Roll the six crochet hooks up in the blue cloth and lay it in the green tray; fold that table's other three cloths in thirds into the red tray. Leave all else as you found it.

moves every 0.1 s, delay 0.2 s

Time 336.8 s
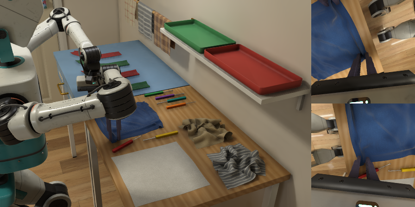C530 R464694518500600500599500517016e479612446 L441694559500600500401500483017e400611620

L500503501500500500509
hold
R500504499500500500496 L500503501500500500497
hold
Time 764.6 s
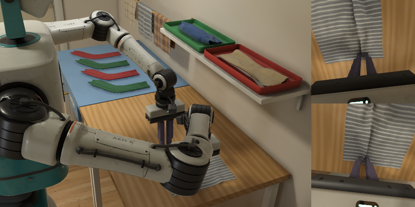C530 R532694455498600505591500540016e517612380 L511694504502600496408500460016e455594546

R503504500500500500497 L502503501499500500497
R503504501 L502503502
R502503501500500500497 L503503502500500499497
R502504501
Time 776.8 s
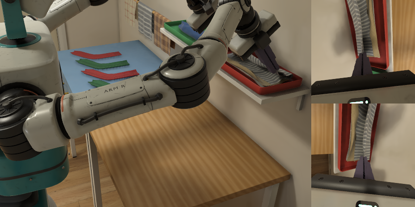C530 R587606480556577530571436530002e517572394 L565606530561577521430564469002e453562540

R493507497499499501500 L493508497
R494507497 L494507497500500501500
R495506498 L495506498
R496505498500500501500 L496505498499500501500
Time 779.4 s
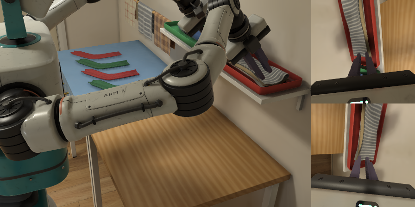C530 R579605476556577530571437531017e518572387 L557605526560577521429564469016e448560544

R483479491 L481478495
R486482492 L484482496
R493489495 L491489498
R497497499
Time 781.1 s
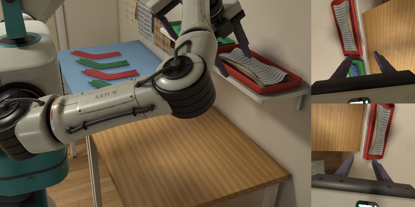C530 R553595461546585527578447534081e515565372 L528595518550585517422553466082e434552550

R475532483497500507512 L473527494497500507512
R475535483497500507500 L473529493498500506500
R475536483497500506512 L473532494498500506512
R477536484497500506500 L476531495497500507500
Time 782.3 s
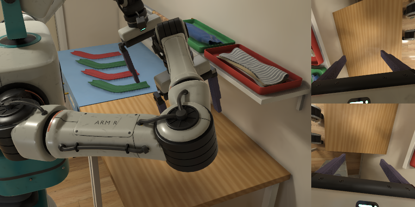C530 R529627444526595517587470538127e516578359 L503622511530595508413531462128e428560558

hold
hold
hold
hold
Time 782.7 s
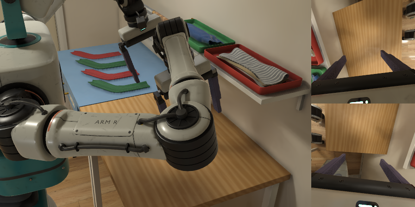C530 R529627444526595517587470538127e516578359 L503622511530595508413531462128e428560558

hold
hold
hold
hold
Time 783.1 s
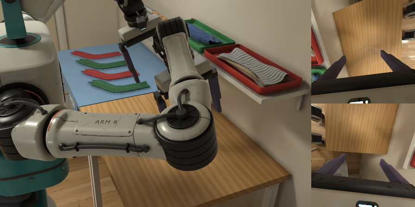C530 R529627444526595517587470538127e516578359 L503622511530595508413531462128e428560558

done
